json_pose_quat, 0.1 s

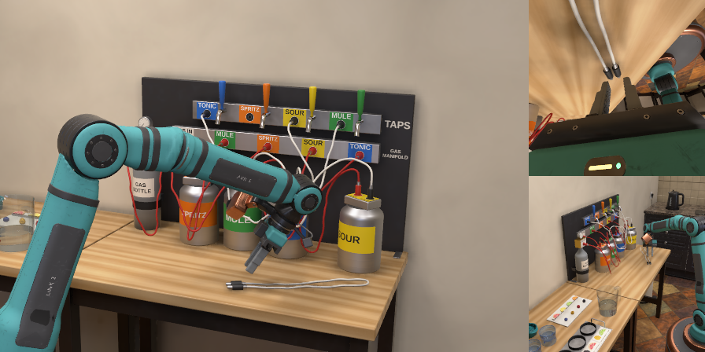R 438 -494 845, -8 54 -84, -99 -14 0, 24. Camera -1216 -551 1493, 97 2 -24, 2 -100 3
{"arm": {"position": [0.438, -0.494, 0.845], "rotation": [0.187, -0.722, 0.630, 0.217], "gripper": 0.024}}

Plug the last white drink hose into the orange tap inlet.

{"arm": {"position": [0.437, -0.495, 0.841], "rotation": [0.189, -0.721, 0.630, 0.219]}}
